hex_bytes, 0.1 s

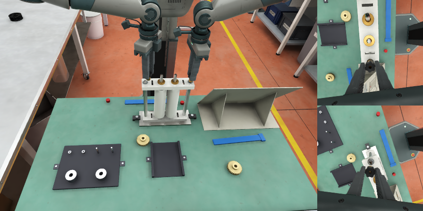R -22 529 658, 0 100 0, 44 0 90, 28. L 163 548 678, 0 100 0, -17 0 99, 28. Base. Camera 1602, 3 74 67, 100 -4 0

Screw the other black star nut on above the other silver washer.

83480080D800800800DAF800800800800800800FE9800800800
